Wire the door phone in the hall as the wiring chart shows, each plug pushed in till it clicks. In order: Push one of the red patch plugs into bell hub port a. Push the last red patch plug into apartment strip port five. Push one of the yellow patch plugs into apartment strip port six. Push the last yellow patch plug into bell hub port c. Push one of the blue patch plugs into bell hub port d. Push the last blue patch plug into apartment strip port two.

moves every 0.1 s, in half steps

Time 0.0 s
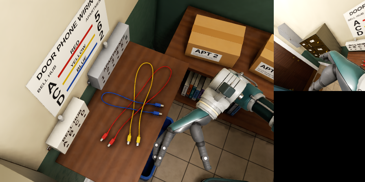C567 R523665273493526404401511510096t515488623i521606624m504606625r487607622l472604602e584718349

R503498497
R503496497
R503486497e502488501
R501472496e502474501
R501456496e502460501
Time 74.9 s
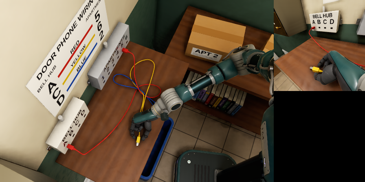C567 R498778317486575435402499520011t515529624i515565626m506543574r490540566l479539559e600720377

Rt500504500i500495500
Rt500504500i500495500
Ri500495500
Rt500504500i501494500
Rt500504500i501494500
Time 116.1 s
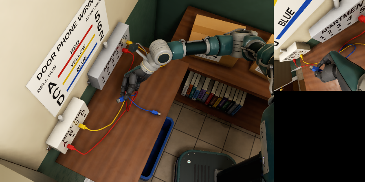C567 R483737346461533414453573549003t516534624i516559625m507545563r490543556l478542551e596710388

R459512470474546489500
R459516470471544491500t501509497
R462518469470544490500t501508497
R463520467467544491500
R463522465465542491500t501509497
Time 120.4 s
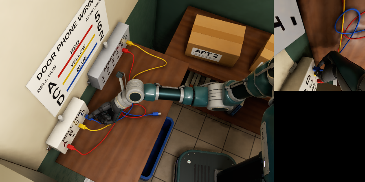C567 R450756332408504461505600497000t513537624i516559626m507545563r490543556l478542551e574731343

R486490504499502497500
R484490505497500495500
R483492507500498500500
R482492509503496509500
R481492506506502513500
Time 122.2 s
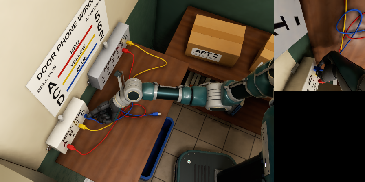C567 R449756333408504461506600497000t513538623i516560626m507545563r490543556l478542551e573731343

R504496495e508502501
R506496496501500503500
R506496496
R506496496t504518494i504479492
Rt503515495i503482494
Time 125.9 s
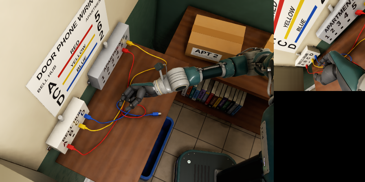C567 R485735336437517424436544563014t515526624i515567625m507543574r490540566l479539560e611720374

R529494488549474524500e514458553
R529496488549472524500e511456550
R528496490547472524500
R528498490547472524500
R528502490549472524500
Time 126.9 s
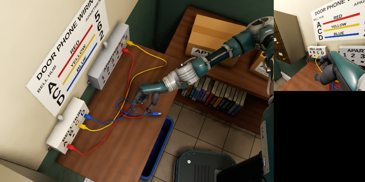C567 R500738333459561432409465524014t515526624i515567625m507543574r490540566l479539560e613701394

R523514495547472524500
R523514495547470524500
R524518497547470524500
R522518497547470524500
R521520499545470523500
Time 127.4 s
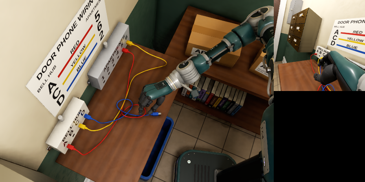C567 R505743333460577451418445481014t515526624i515567625m507543574r490540566l479539560e611694399

R521522501546468521500
R520524502546468521500
R520524502547468524500
R520528502547468524500
R520528504546466521500
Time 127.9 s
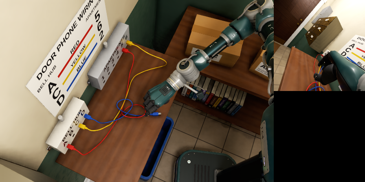C567 R510750335454584472442448438014t515526624i515567625m507543574r490540566l479539560e607687403

R516530508544466521500
R516530508544464521500
R518534508544464521500
R517534512544464521500
R517538512542464520500
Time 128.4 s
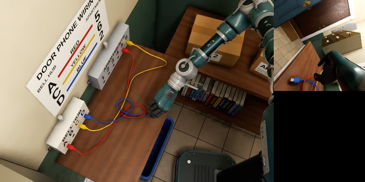C567 R514759339445582488475470408014t515526624i515567625m507543574r490540566l479539560e601682406

R515540513542462518500e482492505
R513542513541464518500
R511542512535468514500
R510544508526476511500
R506540506517484506500
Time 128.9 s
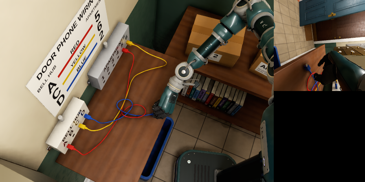C567 R516770343436577495504497400014t515526624i515567625m507543574r490540566l479539560e597682406

R506530500510492503500
R501516498
hold
hold
R501498496
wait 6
R499498496
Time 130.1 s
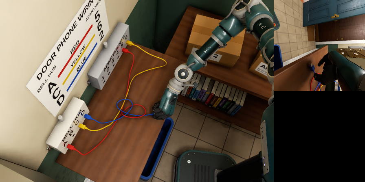C567 R516773343436576496506500400014t515526624i515567625m507543574r490540566l479539560e596684405

hold
hold
hold
R502504494500502500500
R501512492500504500500
R501520492
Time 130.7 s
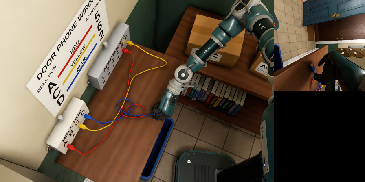C567 R516774342436577497505500400014t515526624i515567625m507543574r490540566l479539560e596685405

R499522496
R501520498
R501514496
hold
R501502496
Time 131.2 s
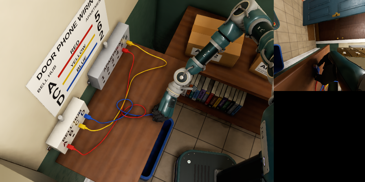C567 R516779342436577497504500400014t515526624i515567625m507543574r490540566l479539560e596689403

R501500496
hold
Rt501503500i500497500
Rt500505500i500495500
hold
Rt501505500i501494500
Rt501505500i501494500
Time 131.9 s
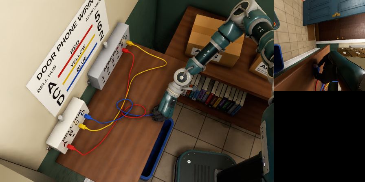C567 R516779342436576497504500400008t514531624i515563626m507543574r490540566l479539560e596689403

Rt501505500i501494500
Rt500505500i501493500
Rt500501500
Rt501507498i502490497r500500499l500500499
Rt502515494i503483493m500500497r500500497l501500497
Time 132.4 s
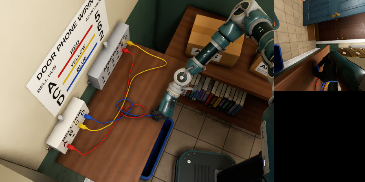C567 R516778342436576497504500400003t515534625i516559627m507543574r490540566l479539560e596689403

Rt502521491i504479490
Rt502520492m500500497r500500497
Rt502520492i503479491m500500497r500500497l501501497
Rt502519493m500500497
Rt503519493m500500497r500500497
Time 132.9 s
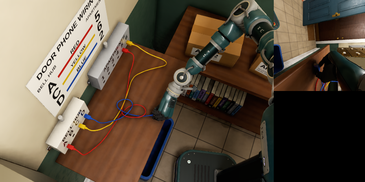C567 R516779342436576497504500400000t515535624i516558626m507543569r490540561l479540555e596689403

Rt503518494i504480493m500500497r500500497l500500498
R501498498t503520493i504479492m500500497l500500498
R501486496500502500500m500500497r500501497l500500498
R504478495501504498500i501478491m500500497l500501498
R500472494503510499500t504519493m500501498
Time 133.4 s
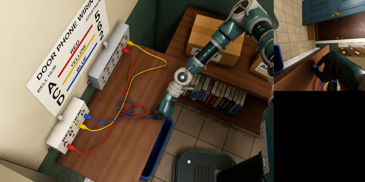C567 R516776342436577498503500400000t513537624i523558626m507543565r491540557l479540552e596687404

R497474491500516500500t505513496i496484493m500501498r499501499
R496482488500516500500t509507498i490492496r499501499l500501499
R498486487500516500500t506506499i490493497m500501499
R496484488499524502500t504509498i497488496r500502499
R498488487500532500500t498510497i500488496
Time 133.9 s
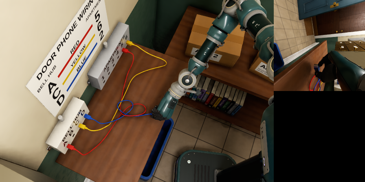C567 R515772341436576508487500401003t514534625i516558626m507545563r490542556l478542551e586678407

R499490485501538498500t498511497
R497492482501544498500t498512496i502487495
R495494482500550500500t500511497i502488496
R493496483500550500500
R491498482502550501500t502513496i502487495
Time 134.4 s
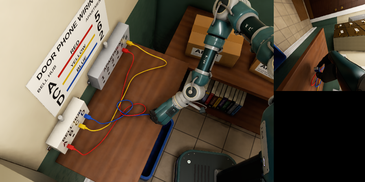C567 R514770338445577532450500413002t508534624i516557626m507545563r490543556l478542551e578682404

R491502482502552501500t502515495i502485494e466546470
R491506482500552500500t503513496i502487495e464552463
R490508484500552500500t504514496i502486495e465554459
R490512484502550501500t505516495i503484494
R492516485502546501500t505518494i503482493
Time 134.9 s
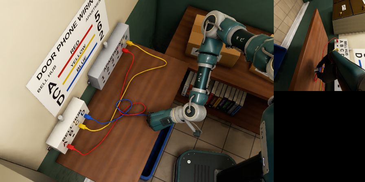C567 R511772335464577553417500444001t506535624i517556625m507545563r490543556l478542551e570695394

R494524487502534501500t505520493i503481491
R494530492502522501500t505518494i500484493
R497526495500512500500t507515496i499487495
R501518496t510508499i501492497
hold
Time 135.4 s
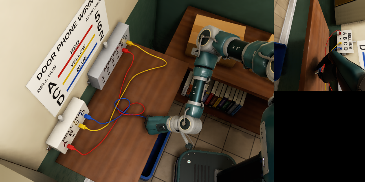C567 R511778334475577559408501460000t502536622i516555625m507545563r490543556l478542551e567703387

R501502498
hold
Rt506512497i502490496
Rt504511497i502491497
Rt501504499i500497499
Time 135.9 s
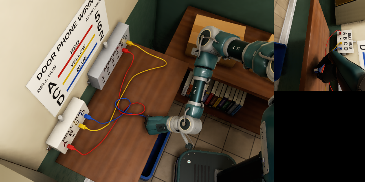C567 R511778334475577559408500460002t506533624i517555625m507545563r490543556l478542551e567704387

Rt500499500i500501500
Rt500499500i499502500
Rt501499500i500503500
Rt501499500
Rt502496500i499507501m500500501r500500501l500500501
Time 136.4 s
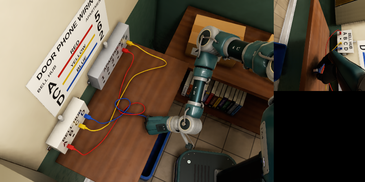C567 R511778334475577559408500460005t506530624i516556625m507545563r490543556l478542551e567704387

Rt506493500i499513500m500498504r500498504l500499503
Rt507494500i498515500m500497506r500499503
Rt507498500i499513500m500500505r500498507l501498506
Ri499508500m500500503r500499505l500499504
Ri500499501m499501506r500500504l500500503
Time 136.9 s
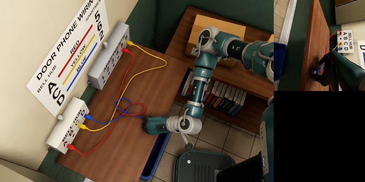C567 R511779334475577559408501460018t514525624i515573625m507544569r490540563l479539557e567704387

Rt501501500i500495500r500500502l500500502
Rm500500502r500500502
Rt501505499i501496499m500500501l501499502
Rt501511498i501492498m500500498r500500499l501500499
Rt502516496i502487496m500500497r500500497l501500497
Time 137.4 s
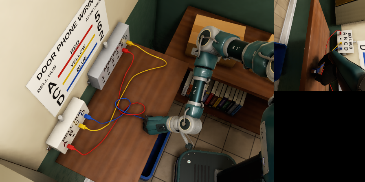C567 R511779334475577559408501460011t515529623i515567624m506543573r490540565l479539559e567704387

Rt501509498i501492498
R503500499t500502500i500498500m500500497r500500497
Rt499495502i499505502m500500497r500500497l500500498
Ri499504502m500500497
Rt500495501i500502501m500501498r500501498l500501499
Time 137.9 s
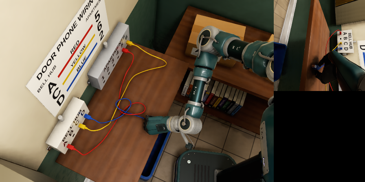C567 R511779334475577559408500460005t515534623i516563624m506543567r490540560l479539555e567704387

Rt500494501i499503501m500500501r500501500
Rm500500503r500500502l500500502
R501496498t500496501m500500505r500500504l500499503
R501484498i500501500l500499503
R503470497498500499500t500498500i500501500m500499504r500499503l500499503
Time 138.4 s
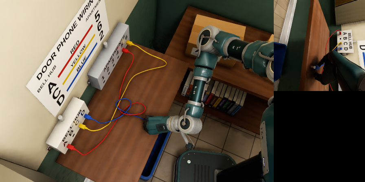C567 R511777334475577559408501460013t515528624i515567625m507544571r490541563l479539557e567703387

R508456490494500498500t500499500m500500502r500500502l500500502e497478516
R508454484487502494500m500500502r500500502
R507462477482502490500m500501502l500500501
R507482477482502492500
R507502485487500496500
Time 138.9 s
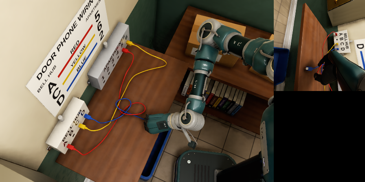C567 R512769330480584550408501461014t515526624i515568625m507543574r491541566l478539559e567699391

R504514495
R502514501
R501508498
hold
hold
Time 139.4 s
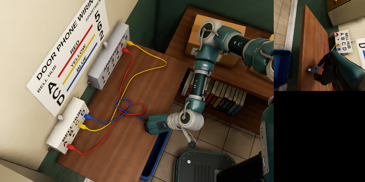C567 R512771330480586547408501461014t515526624i515567625m507544574r491541566l478539559e568699391

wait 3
R499482496497500503500
R493466489492498506500
R484456478480494510500
R476458465470490513500
R471458455461486517500
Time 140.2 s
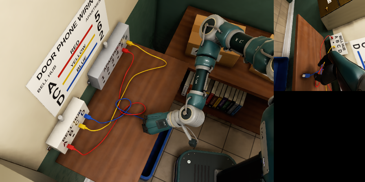C567 R509764325473590535410490458014t515526624i515567625m507544574r491541566l478539559e569696393

R469458448456482519500e515478520
R471460446454478519500e517480518
R476460446454478519500e518486514
R480458447455476517500
R484458446458472513500
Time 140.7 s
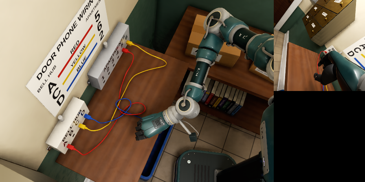C567 R501754311457590493422459453014t515526624i515567625m507544574r491541566l478539559e573693397

R487458449460470512500
R490458453461468510500
R495462458464466507500
R497466463469464505500
R501472471475464500500
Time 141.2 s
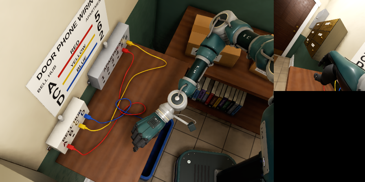C567 R498743298459578453439438450014t515526624i515567625m507544574r491541566l478539559e579698396

R505476478480464498500
R508484490485462493500
R510494503492458487500
R511506523501458479500
R513520538510460470500
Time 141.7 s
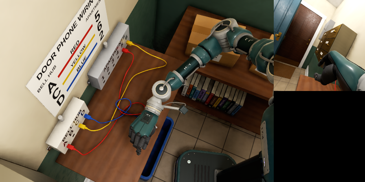C567 R501741297486575435452437438014t515526624i515567625m507544574r491541566l478539559e579701393

R514534553518468464500e455460515
R514544561524476459500
R515552568525486456500
R513554570523494455500
R512558571521502454500
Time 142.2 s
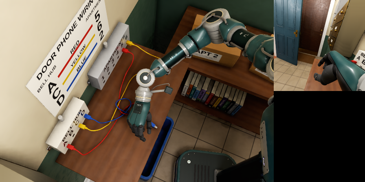C567 R506753314526582450448468421014t515526624i515567625m507544574r491541566l478539559e569692396

R513560570521506456500
R514560566518508459500
R515558557511508466500
R512552542508508475500
R510542527505506485500
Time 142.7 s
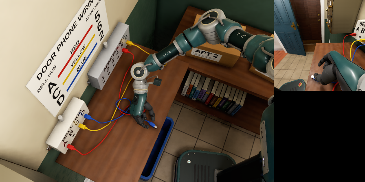C567 R510768331549576457437497423014t515526624i515567625m507544574r491541566l478539559e566692394

R507528511502502492500
R504516501
R501506498
hold
hold
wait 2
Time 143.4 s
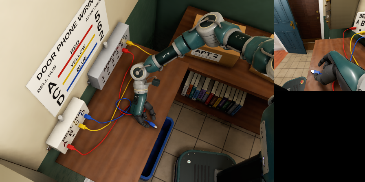C567 R511772332552574457436500423014t515526624i515567625m507544574r491541566l478539559e565694393

R503510499
R504522499
R504528499
R503526499
R501522498
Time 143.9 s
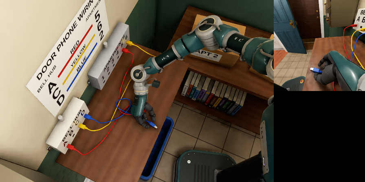C567 R511777333552574457436500423014t515526624i515567625m507544574r491541566l478539559e565697391

R501516496
hold
hold
hold
Rt499505500i500496500
hold
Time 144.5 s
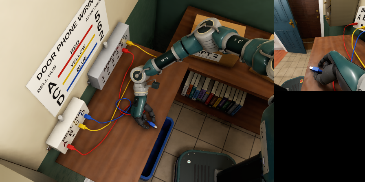C567 R511779332552574457436500423012t516528624i515566625m507544574r491541566l478539559e564698390

Ri500495500
R503502499t499505500i501495500
Rt499504500i501495500
Rt499505500i501495500
Rt498505500i500495500
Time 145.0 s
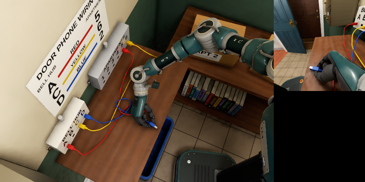C567 R511779333552574457436500423004t517532625i516560626m507544574r491541566l478539559e564698389

Rt498506500i500495500
Rt498506498i500494498
Rt499516495i502486495m500500497r500500498l501501498
Rt500524491i504479491r500500497
Rt500525491i504478491m500500497l501501497
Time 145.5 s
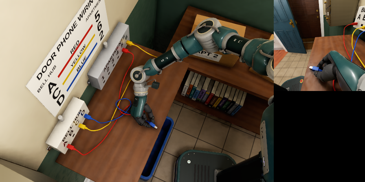C567 R511779333552574457436500423001t517534625i517558626m507544572r491541564l479540558e564698389

R504492499m500500497r499500497
R507476504499502502500m500500497r499500497l500500498
R510462514499510504500t500520493i502480493m500500497l500500498
R515452524496524507500t500514496i501486496m500500497r500500497l500500498
R517454531491536508500t501512496i502488496m500500497l500501498
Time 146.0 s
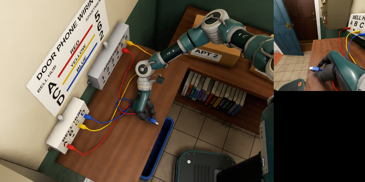C567 R512771336544575451428497431001t515535625i516559626m507544568r490540560l479540554e570693395

R517462531489546509500t501513496i502487495m500500497r500501497l500501498
R514472528487550508500t502515495i503485494m500500497l500501498
R511478525487552506500t502518494i503483494m500500497r500501498l500501498
R508482521486550504500t502520493i503481493m500501498r500501498l500501498
R506484519485550501500t502521492i503479492m500501498
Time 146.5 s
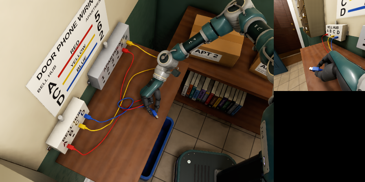C567 R514764343513570430406486469001t514535625i516558626m507545563r490542556l478542551e590687404

R505488518484550499500t503523491i503477490r500501499
R503490516482550496500i504477491
R501490515481548494500r500501500
R499490515480548491500
R498492512478546489500
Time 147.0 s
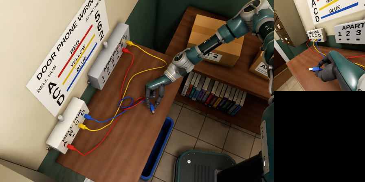C567 R512761347484558420401490513001t513536625i516559627m507545562r490543556l478542551e605688403

R498494512477546486500
R496494513476544484500t505519493i503480492
R494494513474544483500t505517494i503482493
R492494510473542481500t504511497i501488496
R492494510473540479500t503512496i500487495
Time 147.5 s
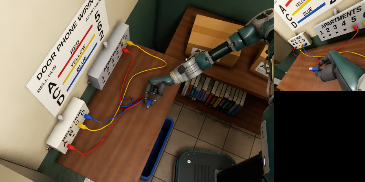C567 R510759351461545420414513549002t515535625i517559626m507545562r490543556l478542551e617694397

R489494509471538478500t503512497i500488496
R488496511470538477500
R486498510468536477500t501512496
R486496510468534477500
R484496510466532476500e494508498
